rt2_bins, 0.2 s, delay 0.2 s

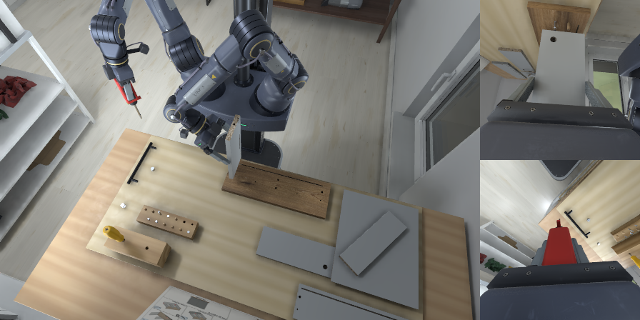R 327 -304 292, 9 -9 -99, 61 79 -1, 42. L 377 83 190, 0 77 -64, -100 0 0, 100. Base. Camera 856 279 988, -48 -17 -86, -30 95 -2

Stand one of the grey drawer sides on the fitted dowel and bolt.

0 128 128 128 128 128 128 181 128 128 126 128 128 130 47 128 128 128
